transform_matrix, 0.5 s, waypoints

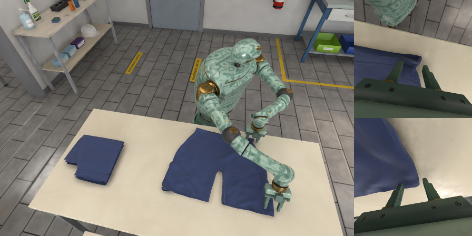R 749 -387 28, 26 -35 -90, 81 59 0, 50. L 433 -122 23, 1 1 -100, 81 59 1, 50. Base. Camera 734 -952 1106, -52 41 -75, 64 77 -3
right matrix: -0.531 0.808 0.255 0.749 0.729 0.589 -0.349 -0.387 -0.432 0.001 -0.902 0.028; gripper: 0.050
left matrix: -0.588 0.809 0.010 0.433 0.809 0.588 0.009 -0.122 0.002 0.013 -1.000 0.023; gripper: 0.050
base: 0.000 0.000 0.000

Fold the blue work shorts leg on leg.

right matrix: -0.531 0.808 0.255 0.750 0.729 0.589 -0.349 -0.388 -0.432 0.001 -0.902 0.024
left matrix: -0.587 0.809 0.010 0.434 0.809 0.587 0.009 -0.122 0.002 0.013 -1.000 0.019
